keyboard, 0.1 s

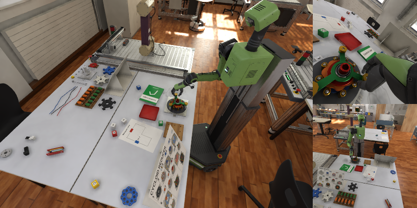R 222 979 1011, 0 100 0, -100 0 6, 28, tips 20 29 124, 24 69 125, 7 75 127, -10 40 66. Base. Camera 1789, 2 74 67, 100 -3 0

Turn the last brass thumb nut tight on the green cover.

> d2 w10 e1 thumb -1 0 0
